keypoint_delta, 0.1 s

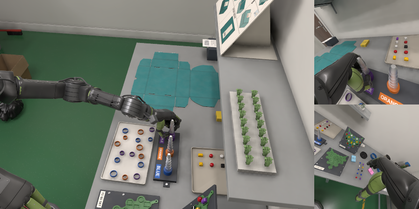R -271 579 280, 0 100 0, 95 0 -30, 96, tips 15 -12 123, 21 106 124, 4 106 125, -13 107 122, -28 104 102. L 70 867 739, 32 93 -18, -78 15 -61, 11, tips 17 -28 106, 18 -64 108, 6 -44 69, -10 -41 60, -22 -40 55. Base. Camera 913, 1 69 72, 100 -1 0

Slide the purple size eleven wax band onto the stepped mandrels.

R500500500 L499501501504499502497500496t500499499i501504498m500500501r500500500l500500500 B500500500
